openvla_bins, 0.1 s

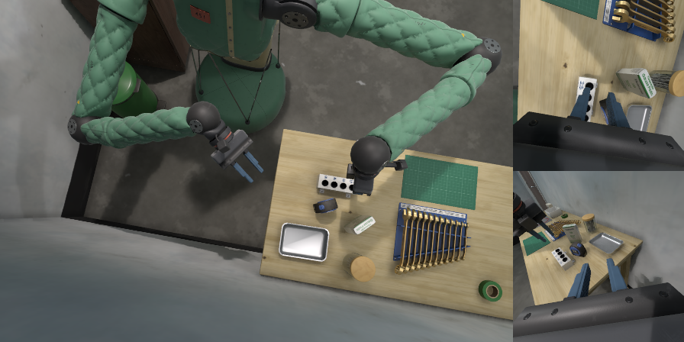R -7 8 843, 64 71 31, -71 69 -11, 31. L 311 43 881, 21 39 90, -23 91 -34, 31. Camera 1002, 0 -14 -99

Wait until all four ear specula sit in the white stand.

128 128 128 128 128 128 71 136 128 117 115 129 130 71
